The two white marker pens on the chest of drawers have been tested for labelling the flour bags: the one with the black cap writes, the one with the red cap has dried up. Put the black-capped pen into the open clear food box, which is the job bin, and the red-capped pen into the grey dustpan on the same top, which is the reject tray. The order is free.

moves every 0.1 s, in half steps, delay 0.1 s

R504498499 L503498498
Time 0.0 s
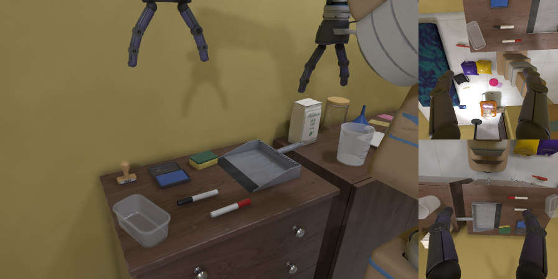C524 R570539423500600500412500453126t500426646i500574647e625463425 L479519391500600500588500547126t500575646i500426647e530445364

R515498497
R531498496e524488517
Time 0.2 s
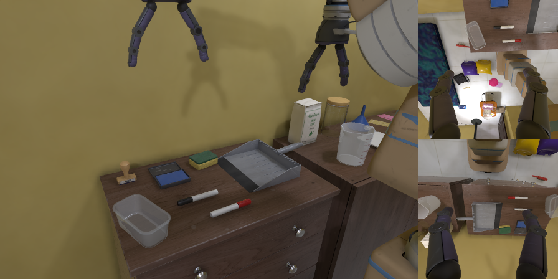C524 R570539423500600500412500453126t500426646i500574647e625463425 L479519391500600500588500547126t500575646i500426647e530445364

R554498494e546476529
R576498491e563468532 L506496498
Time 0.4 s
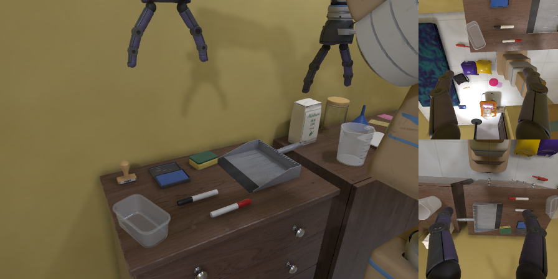C524 R574539423500600500412500453126t500426646i500574647e627462427 L479519391500600500588500547126t500575646i500426647e530445364

R577498488e563470527 L506496498
R561496490e546480517
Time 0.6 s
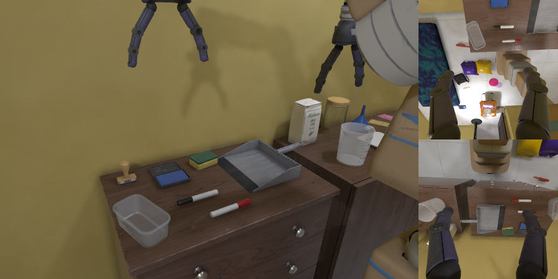C524 R582539422500600501412500453126t500426646i500574647e633458430 L479519391500600500588500547126t500575646i500426647e530445364

R535496495e524492510
R515498497
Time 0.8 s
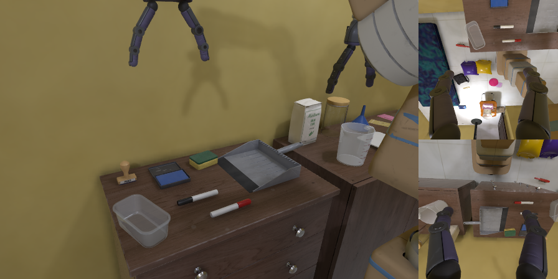C524 R588539421500600500412500453126t500426646i500574647e640456433 L479519391500600500588500547126t500575646i500426647e530446364

hold
hold
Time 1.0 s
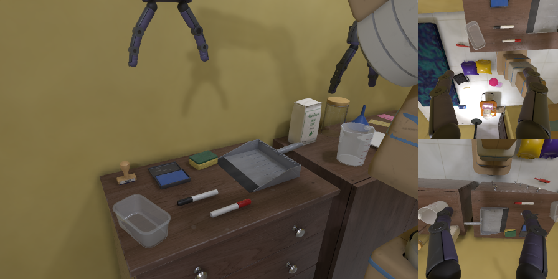C524 R588539421500600500412500453126t500426646i500574647e640456433 L479519391500600500588500547126t500575646i500426647e530446364

hold
hold
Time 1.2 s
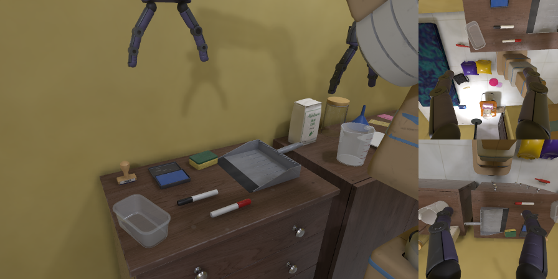C524 R588539421500600500412500453126t500426646i500574647e640456433 L479519391500600500588500547126t500575646i500426647e530446364

hold
R508496497
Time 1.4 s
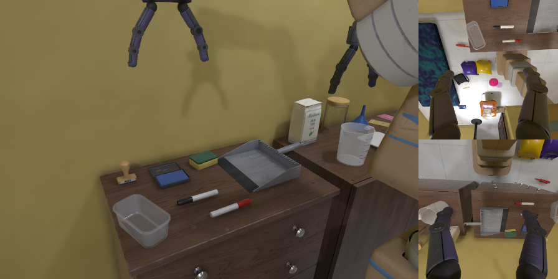C524 R588539421500600500412500453126t500426646i500574647e640456433 L479519391500600500588500547126t500575646i500426647e530446364

hold
hold
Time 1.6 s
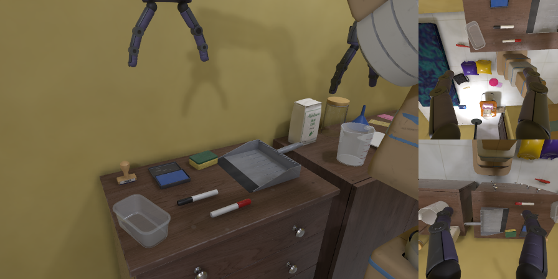C524 R588539421500600500412500453126t500426646i500574647e640456433 L479519391500600500588500547126t500575646i500426647e530446364

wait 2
L497502502501498502500
L484510509503494505500
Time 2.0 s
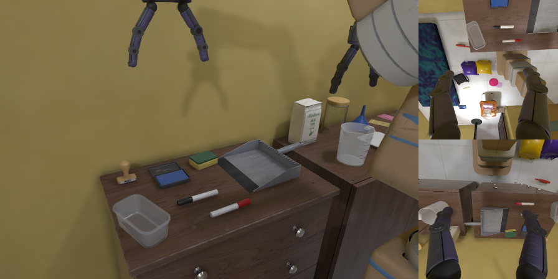C524 R588539421500600500412500453126t500426646i500574647e641455433 L479519391500600500588500547126t500575646i500426647e530446364

L468520517505488507500e478528520
L454530525508484509500e470540530
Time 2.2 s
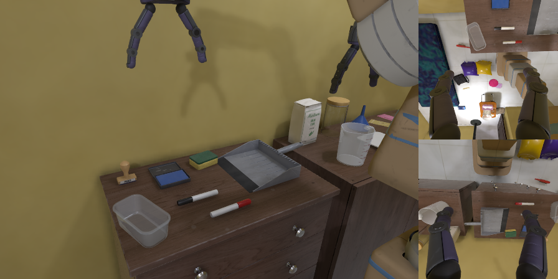C524 R588539421500600500412500453126t500426646i500574647e641455433 L477520392499600501587500549126t500575646i500426647e529446365

L440544529511480512500e464554537
L432554535510480515500e461564539
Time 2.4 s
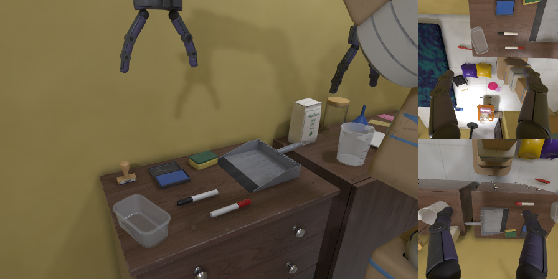C524 R588539421500600500412500453126t500426646i500574647e640455433 L471525396495600504583502555126t500575646i500426647e524453369

L428564537511480516500e458578541
L428578540513482515500e458592541
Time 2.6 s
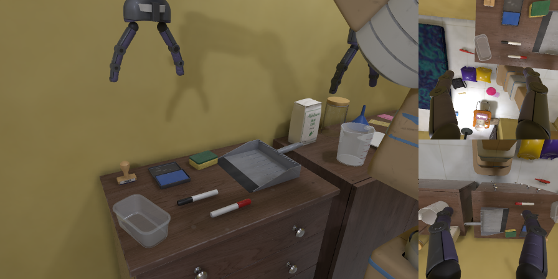C524 R588539421500600500412500453126t500426646i500574647e640455433 L465530399491599506580503560126t500575646i500426647e522456371

L435592540513484515500e460606540
L448608538512488511500e459616533
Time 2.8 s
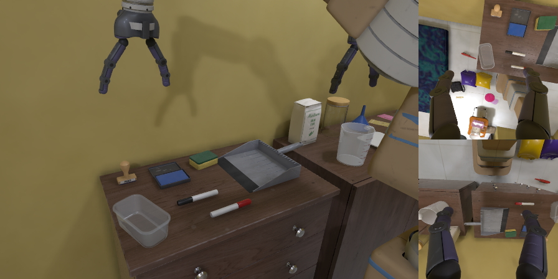C524 R588539421500600500412500453126t500426646i500574647e641455433 L455540404485598510575505566126t500575646i500426647e516471377

L468624534511494505500e463626523
L485636525504508502500e473632517
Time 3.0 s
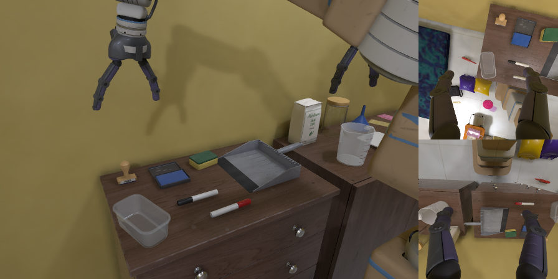C524 R588539421500600500412500453126t500426646i500574647e641455433 L451549407482598512572505569126t500575646i500426647e514477379

L500632514491532508500e487630514
L502602511480562521500e513610515
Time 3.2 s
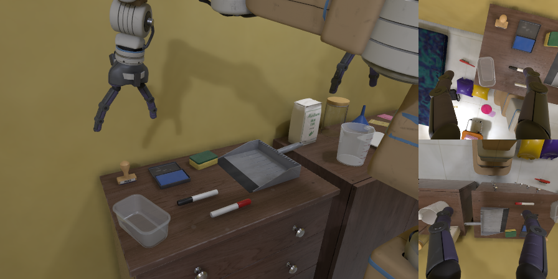C524 R588539421500600500412500453126t500426646i500574647e641455433 L448563410482597514573504568126t500575646i500426647e510490381

L509574516472586527500e526590513
L516554523469594526500e533578509
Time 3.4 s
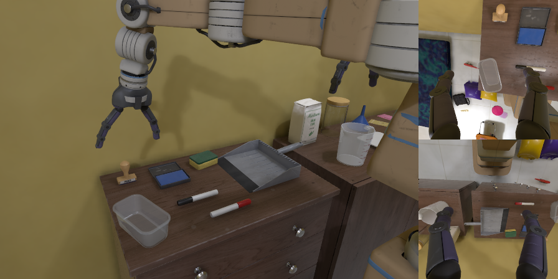C524 R588539421500600500412500453126t500426646i500574647e641455433 L448575411478597511585513551126t500575646i500426647e511502382

L529552528469594522500e533572506
L541554528470588516500e534566503
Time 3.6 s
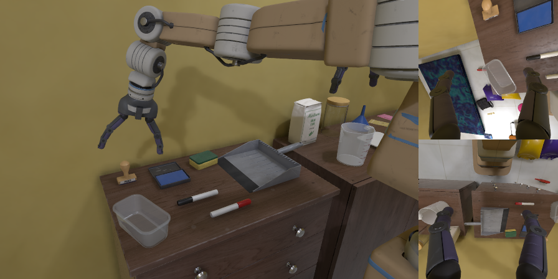C524 R588539421500600500412500453126t500426646i500574647e641455433 L449581414472596508595526518126t500575646i500426647e515510384

L551556525471582510500e534558501
L552550520473572507500e528546498
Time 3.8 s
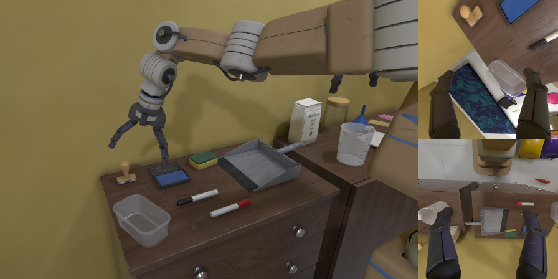C524 R588539421500600500412500453126t500426646i500574647e641455433 L453587417469595507593531483126t500575646i500426647e519517384

L552546515478560503500e524538496
L548538510481548501500e521530495
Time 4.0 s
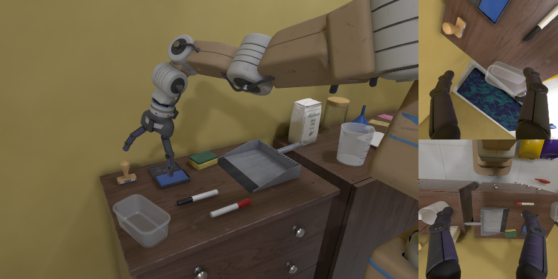C524 R588539421500600500412500453126t500426646i500574647e641455433 L458593420469595506585530456126t500575646i500426647e522523384

L537524504488534501500
L523514501493520500500
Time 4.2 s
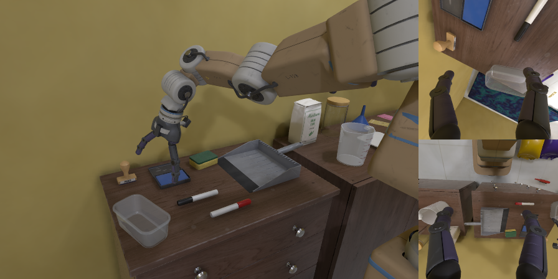C524 R588539421500600500412500453126t500426646i500574647e641455433 L463598421470595504575527439126t500575646i500426647e525526384

L512502499497508499500
hold
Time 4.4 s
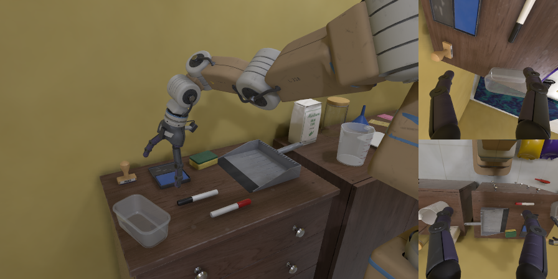C524 R588539421500600500412500453126t500426646i500574647e641455433 L465600422470595504569525432126t500575646i500426647e527528384

hold
L502496496
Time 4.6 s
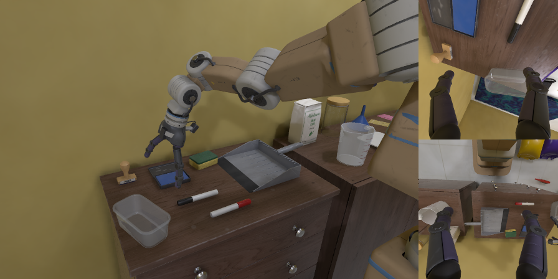C524 R588539421500600500412500453126t500426646i500574647e641455433 L466600422470595504569524431126t500575646i500426647e527528384

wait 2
L504494495
L505492494
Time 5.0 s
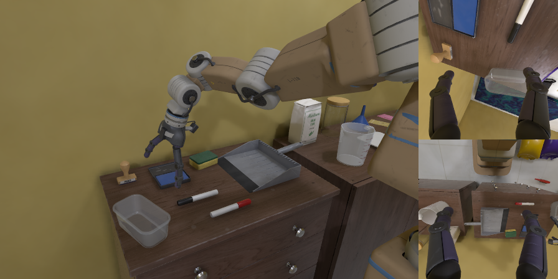C524 R588539421500600500412500453126t500426646i500574647e641455433 L465600422470595504569524432126t500575646i500426647e526528384

hold
L505494494
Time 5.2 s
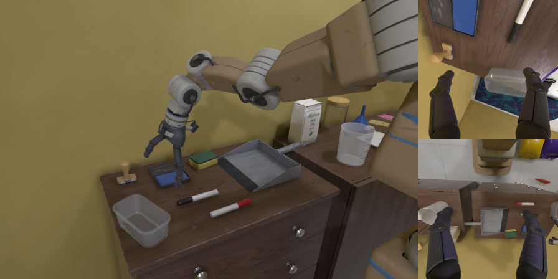C524 R588539421500600500412500453126t500426646i500574647e641455433 L466600421470595504569524432126t500575646i500426647e527528384

hold
hold
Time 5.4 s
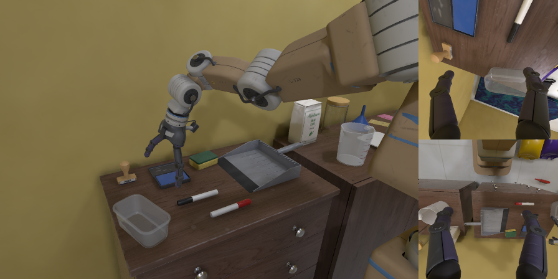C524 R588539421500600500412500453126t500426646i500574647e641455433 L466599421470595504569524432126t500575646i500426647e527528384

L522514500498508497500t500497500i500504500
L543534502493518490500t500488500i500512500
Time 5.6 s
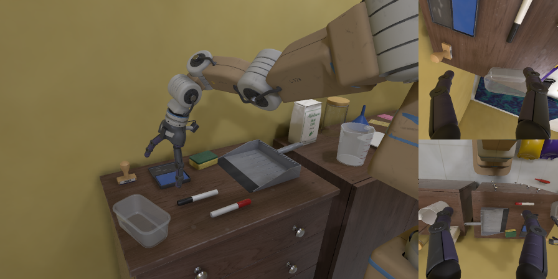C524 R588539421500600500412500453126t500426646i500574647e641455433 L466600421470595504569524431126t500574646i500426647e527528384

L567558505489532484500t500488500i500512500
L575572507487542477500t500490500i500511500
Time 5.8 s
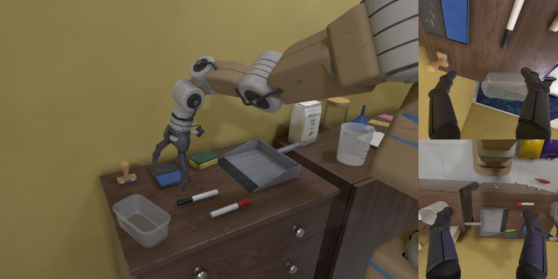C524 R588539421500600500412500453126t500426646i500574647e641455433 L471605422475597503564519425117t500567647i500434647e528529384

L561570504491536480500t500493500i500511500
L537552501495524486500t500495500i500511500
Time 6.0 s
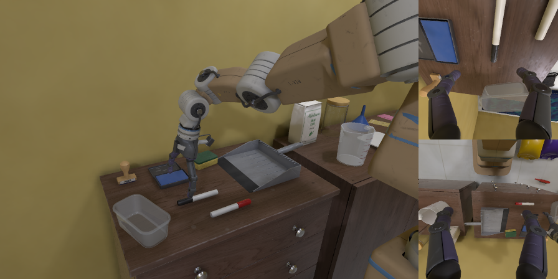C524 R588539421500600500412500453126t500426646i500574647e641455433 L480615423485599501551509414102t500560646i500442647e525529382

L519528496497512492500t500495500i500511500
L508506494t500494500i500511500
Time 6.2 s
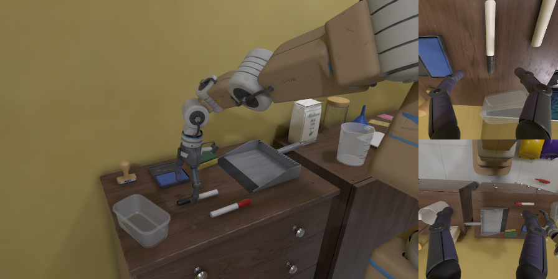C524 R588539421500600500412500453126t500426646i500574647e641455433 L482619423487599501547506412094t500557646i500447647e522528382

Lt500493500i500511500
Lt500492500i500511500
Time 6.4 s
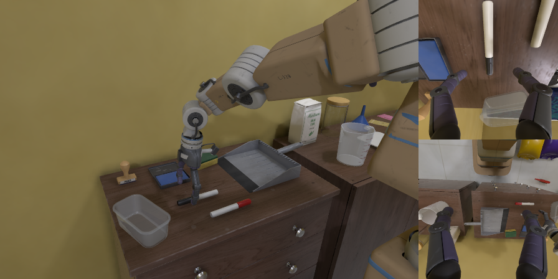C524 R588539421500600500412500453126t500426646i500574647e641455433 L482619423488599500546506412084t500554646i500453647e520527381

Lt500492500i500512500
L505494494t500492500i500512500
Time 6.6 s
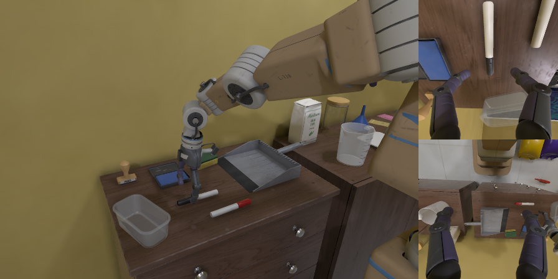C524 R588539421500600500412500453126t500426646i500574647e641455433 L482619423488599500546506412073t500549646i500460647e520527381

Lt500492500i500506500
L505498494t500492500i500507500
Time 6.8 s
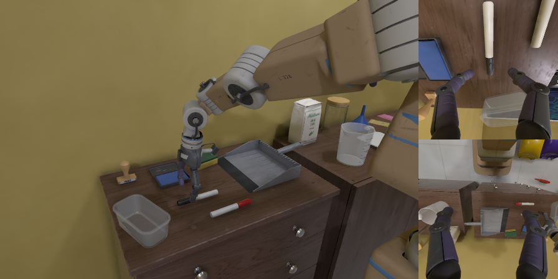C524 R588539421500600500412500453126t500426646i500574647e641455433 L482619423488599500546506412061t500544646i500467647e520527381

L505502494t500489500i500506500e506510498
L505506494503502501500t500488500e508514497
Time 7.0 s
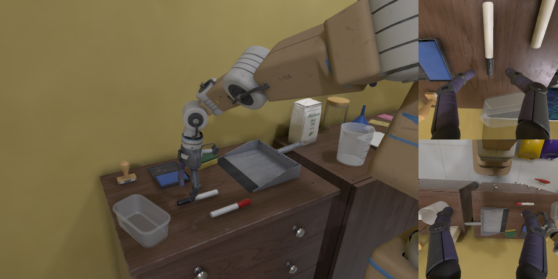C524 R588539421500600500412500453126t500426646i500574647e641455433 L482620423488599500546506412054t500539646i500469647e520527381

L505506494t500488500i500505500e503510498
L505506494t500494498i500511497e498506497
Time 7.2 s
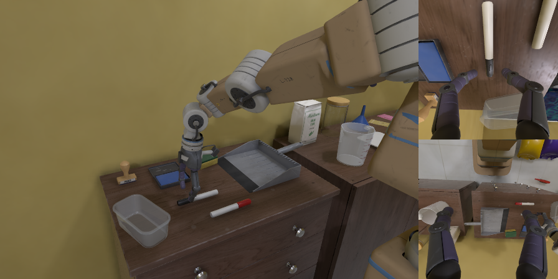C524 R588539421500600500412500453126t500426646i500574647e641455433 L483621423488599502546507411042t500531647i500473647e521529381

L504506495t500484494i500527490e498504497
L504506495t500498500i500499500e495502496
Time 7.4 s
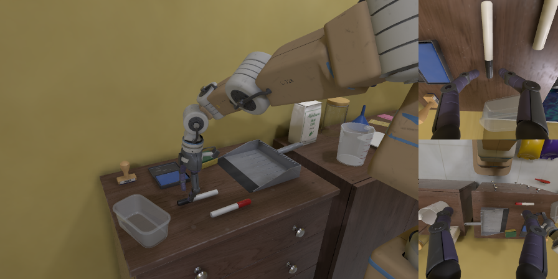C524 R588539421500600500412500453126t500426646i500574647e641455433 L483622423488599502546507411031t500526645i500479646e521529381

L504506495i500492503e495502496
L504508495i500486505e498504497
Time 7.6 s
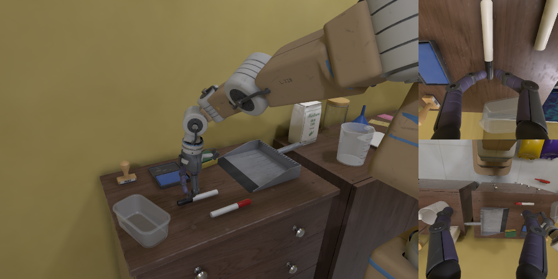C524 R588539421500600500412500453126t500426646i500574647e641455433 L483623423488599502546507411019t500521644i500486644e521530381

L504506495e499506496
L504506495i500498500
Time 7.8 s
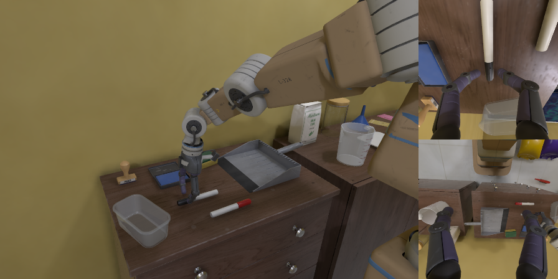C524 R588539421500600500412500453126t500426646i500574647e641455433 L483624423488599501546507411031t500524646i500477647e521530380

L504506495
L504506495
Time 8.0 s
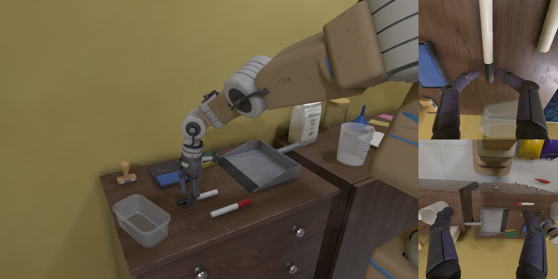C524 R588539421500600500412500453126t500426646i500574647e640455433 L483626423488599501546507411033t500525646i500476647e521531380

L504506495
L504508495
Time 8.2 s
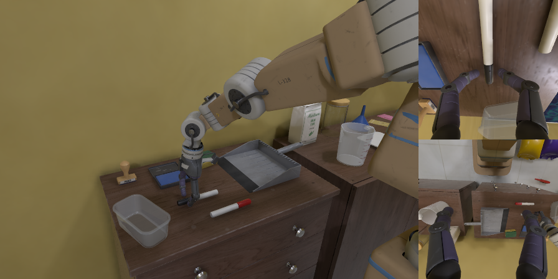C524 R588539421500600500412500453126t500426646i500574647e640455433 L483627423488599502546507411033t500525646i500476647e521531379

L504508495
L504494495
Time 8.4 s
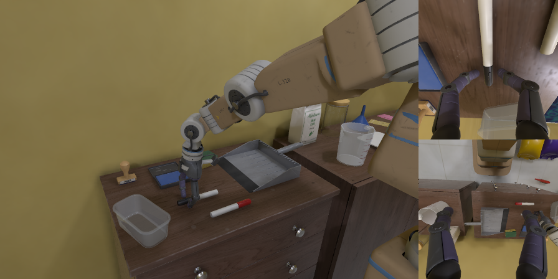C524 R588539421500600500412500453126t500426646i500574647e640455433 L483628423488599501546507411033t500525646i500476647e521532379

hold
hold
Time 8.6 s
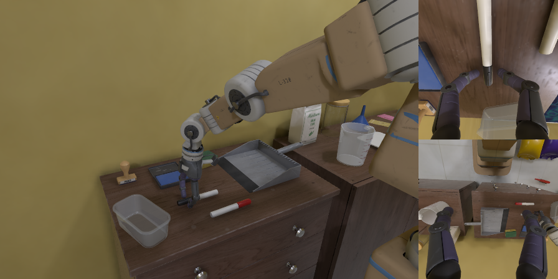C524 R588539421500600500412500453126t500426646i500574647e640455433 L483628423488599501546507411033t500525646i500476647e521532379

hold
hold
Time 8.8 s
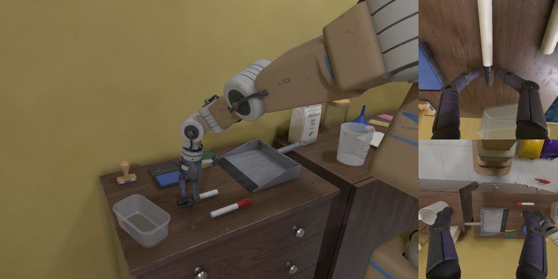C524 R588539421500600500412500453126t500426646i500574647e640455433 L483628423488599501546507411033t500525646i500476647e521532379

hold
Lt500498500i500502500
Lt500495500i500505500
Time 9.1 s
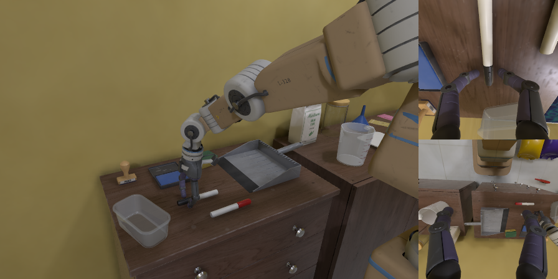C524 R588539421500600500412500453126t500426646i500574647e640455433 L483628423488599502546507411033t500525646i500476647e521532379

Lt500495500
Lt500495500i500505500
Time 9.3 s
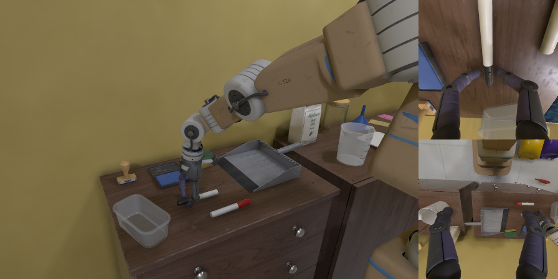C524 R588539421500600500412500453126t500426646i500574647e640455433 L483628423488599502546507411028t500522646i500478647e521532379

Lt500495500i500505500
Lt500495500i500505500
